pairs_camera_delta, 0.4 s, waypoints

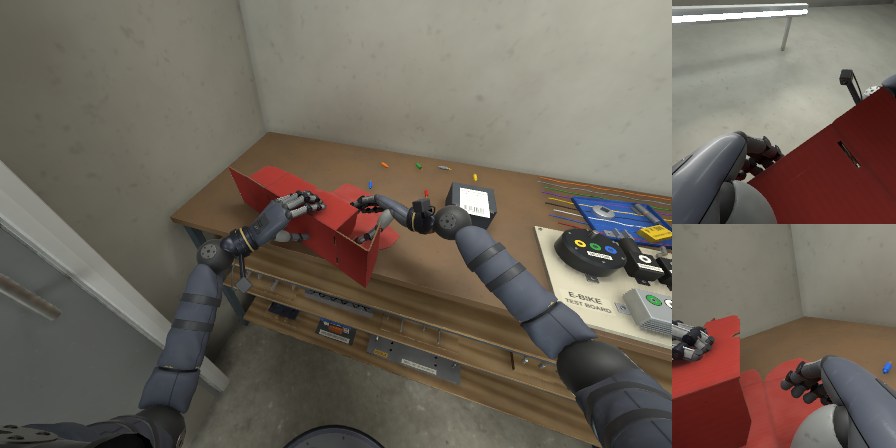R 54 -2 653, -79 47 40, -25 -83 49, 80, tips 16 0 125, 21 94 126, 4 94 126, -12 94 122, -27 96 107. L -57 -5 609, 77 -2 64, -41 76 51, 84, tips 15 3 124, 21 -97 125, 4 -96 125, -13 -97 121, -28 -97 106. Base. Head 8 45. Camera 1367, 0 -71 -71

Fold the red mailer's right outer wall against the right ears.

R: position x=+59 y=-18 z=+1 rotation rx=-0.8 ry=+2.2 rz=+5.3 grip=+16 thumb thumb_x=-1 thumb_y=-13 thumb_z=-3 index index_x=+0 index_y=+12 index_z=-2 middle middle_x=+0 middle_y=+12 middle_z=+0 ring ring_x=+0 ring_y=+13 ring_z=+0 little little_x=-1 little_y=+9 little_z=-5 | L: position x=+0 y=+8 z=+9 rotation rx=-1.0 ry=-0.9 rz=+1.0 grip=-14 thumb thumb_x=+0 thumb_y=-1 thumb_z=+0 index index_x=+0 index_y=+18 index_z=+1 middle middle_x=+0 middle_y=+12 middle_z=+0 ring ring_x=+0 ring_y=+0 ring_z=+0 little little_x=+0 little_y=+0 little_z=+0 | base forward=+0 left=+0 turn_left=+0.0
